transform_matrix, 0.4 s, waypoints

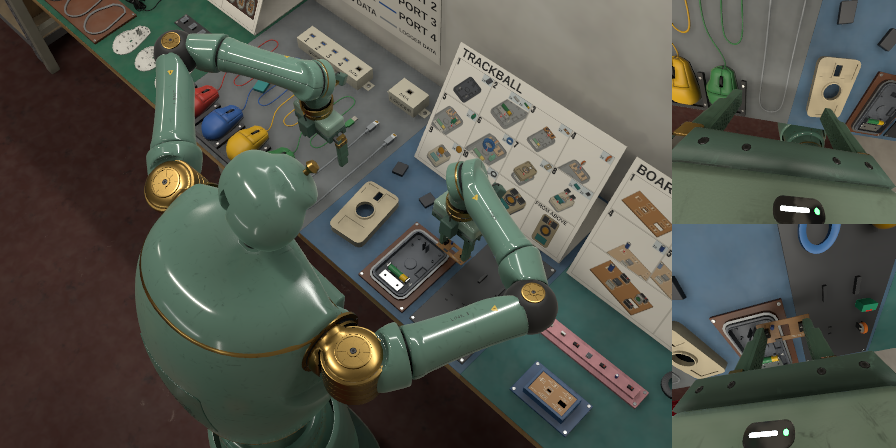R 482 -108 73, -14 -1 -99, 0 -100 1, 51. L 434 237 154, 0 -1 -100, 0 -100 1, 110. Base. Camera -178 -669 1551, 30 45 -84, 74 -67 -9
right matrix: 0.990 -0.001 -0.138 0.482 -0.003 -1.000 -0.014 -0.108 -0.138 0.014 -0.990 0.073; gripper: 0.051
left matrix: 1.000 -0.001 0.003 0.434 -0.001 -1.000 -0.007 0.237 0.003 0.007 -1.000 0.154; gripper: 0.110
base: 0.000 0.000 0.000

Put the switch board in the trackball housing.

right matrix: 1.000 0.017 -0.006 0.461 0.017 -1.000 0.000 -0.049 -0.006 0.000 -1.000 0.062; gripper: 0.041
